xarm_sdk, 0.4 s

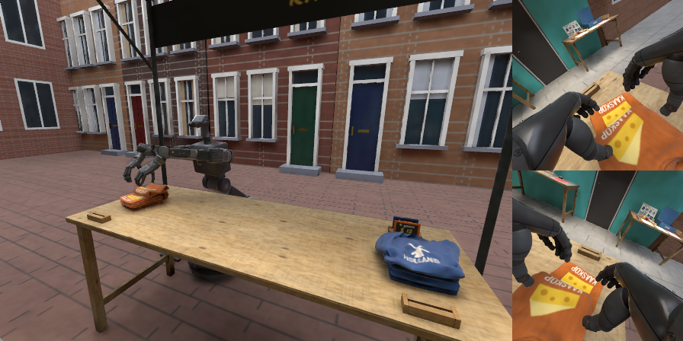R 629 -49 156, 2 27 -96, 100 8 5, 70, tips 15 4 124, 21 89 125, 4 90 125, -13 90 122, -28 92 108. L 633 68 157, 0 -27 -96, -99 16 -5, 70, tips 15 -4 125, 21 -89 126, 4 -89 125, -12 -89 122, -27 -88 110. Base. Camera 1349 1440 545, -79 -58 -22, -59 81 0
right.set_servo_cartesian([629.5, -48.6, 156.0, 177.2, -15.4, 95.4])
right.set_gripper_position(622)
right.move_thumb(15.0, 4.3, 124.2)
right.move_index(21.1, 89.4, 125.5)
right.move_middle(3.5, 89.6, 125.2)
right.move_ring(-12.8, 89.7, 121.7)
right.move_little(-28.0, 91.7, 108.3)
left.set_servo_cartesian([633.4, 68.2, 156.6, -177.1, -15.6, -100.2])
left.set_gripper_position(619)
left.move_thumb(14.6, -4.2, 124.6)
left.move_index(21.3, -89.2, 125.6)
left.move_middle(3.7, -89.1, 125.1)
left.move_ring(-12.5, -89.2, 122.0)
left.move_little(-27.1, -87.6, 109.6)
base.move(0.0, 0.0, 0.0)

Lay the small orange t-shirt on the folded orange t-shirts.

right.set_servo_cartesian([635.1, -44.9, 149.0, 179.4, -15.7, 96.4])
right.set_gripper_position(507)
right.move_thumb(15.1, 12.7, 124.3)
right.move_index(21.1, 85.4, 125.5)
right.move_middle(3.5, 87.2, 125.2)
right.move_ring(-12.8, 86.6, 121.7)
right.move_little(-27.9, 89.0, 109.4)
left.set_servo_cartesian([636.0, 72.1, 149.2, -179.3, -15.5, -98.0])
left.set_gripper_position(522)
left.move_thumb(15.0, -10.7, 124.7)
left.move_index(21.3, -86.4, 125.6)
left.move_middle(4.2, -86.2, 125.1)
left.move_ring(-12.5, -87.1, 122.0)
left.move_little(-27.9, -88.9, 109.0)
base.move(0.0, 0.1, 0.0)
